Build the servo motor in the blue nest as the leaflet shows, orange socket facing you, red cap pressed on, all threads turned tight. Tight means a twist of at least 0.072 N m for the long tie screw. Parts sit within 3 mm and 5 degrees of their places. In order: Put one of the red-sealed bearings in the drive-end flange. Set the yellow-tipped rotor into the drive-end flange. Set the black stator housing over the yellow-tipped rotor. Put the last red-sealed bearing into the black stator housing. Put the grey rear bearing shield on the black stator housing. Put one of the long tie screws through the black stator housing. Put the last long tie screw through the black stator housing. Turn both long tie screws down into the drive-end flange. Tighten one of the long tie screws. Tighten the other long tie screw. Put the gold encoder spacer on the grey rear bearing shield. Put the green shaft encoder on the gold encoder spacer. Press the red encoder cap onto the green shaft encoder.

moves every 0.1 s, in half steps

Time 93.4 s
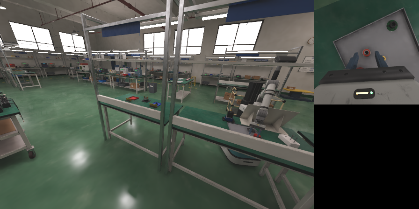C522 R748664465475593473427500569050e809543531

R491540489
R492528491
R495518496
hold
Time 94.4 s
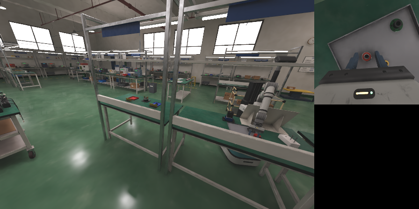C522 R746670463474593473427500569046e807549528

R500498500500500500460
R500498500500500500463
hold
R499496502
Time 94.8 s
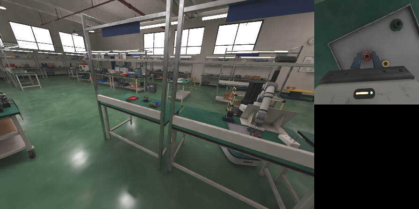C522 R746670463474593473427500569031e807549528

R501476504
R499456510500502500500
R488442538500506500500
R477440566500512500500
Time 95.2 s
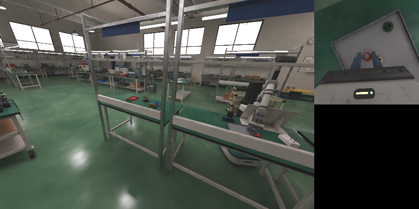C522 R745662467474593473429500570031e808543532

R473442586500514500500
R474446590503516499500
R476448591503516499500
R477450593500516500500
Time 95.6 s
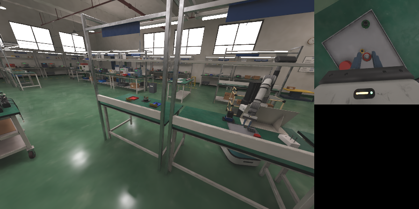C522 R739649488471593477438500579031e810532544

R478450596500516500500
R483452595500518500500
R487454596502518501500
R490456598502516501500
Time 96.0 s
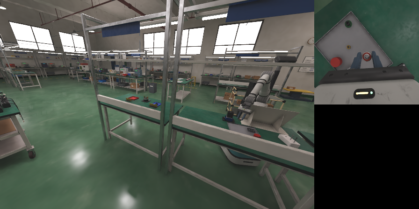C522 R735638509468593481449500586031e813523556

R496458599500516500500
R502462601500518500500
R510468602500518500500
R519472600503516499500
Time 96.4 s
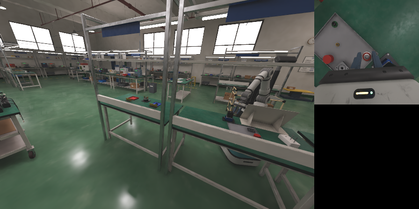C522 R736631530466593484460501592031e819515568

R527478601503516499500
R532482600500516500500
R533486594500514500500
R532488585500514500500
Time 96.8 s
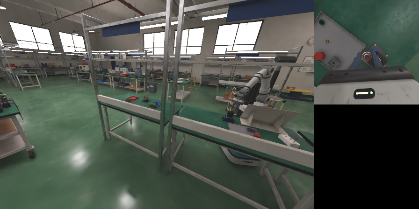C522 R742627549464593488469501595031e828509578

R526492571502512501500
R521496555502510501500
R513506533
R505510516500504500500
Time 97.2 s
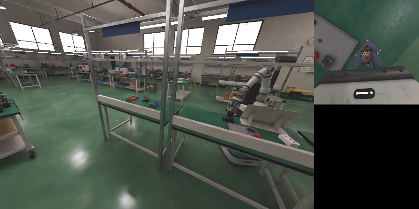C522 R747626561463593491476500597031e833506582

R501508504
hold
R500500500
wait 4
R500508500
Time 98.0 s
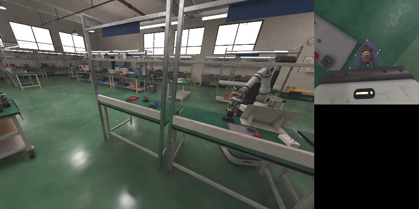C522 R747628562463593491477500597031e833506583

R500516500
R500522500
R500522500
R498522499
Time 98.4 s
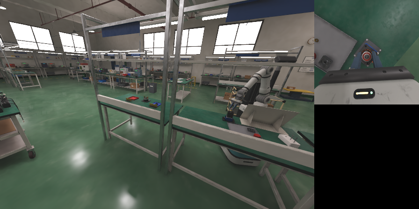C522 R747632562463593491477500597031e830508582

R498522499
R500522500
R500522500
hold
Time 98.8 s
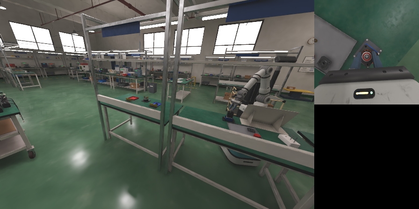C522 R747634562463592491477500597031e827509581

R500514500
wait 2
R500506500
R500502500501500498510
R500502500501500498508
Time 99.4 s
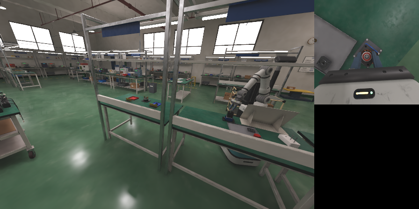C522 R747635562463592491477500597031e827509581

hold
R500500500
R500498500501500498500
R502492501503500490500
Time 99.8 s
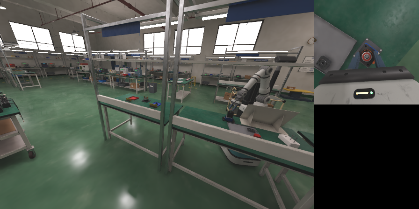C522 R747635562464593491477500597041e827509581

R504488501505500478500
R506492500507500471500
R506496502508500467500
R504498501508500467500
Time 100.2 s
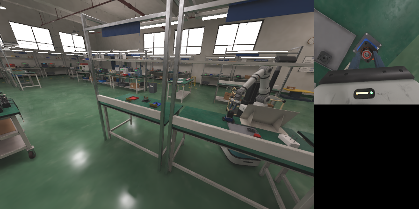C522 R748633562483598496477500597039e824510580

R504498501507500471500
R504500501505500478500
R502500501502500486500
hold
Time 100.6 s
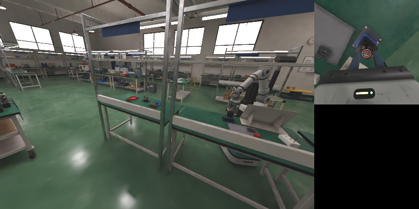C522 R748633562498600500477500597039e818513579

hold
hold
R500500500500500500477
hold
hold
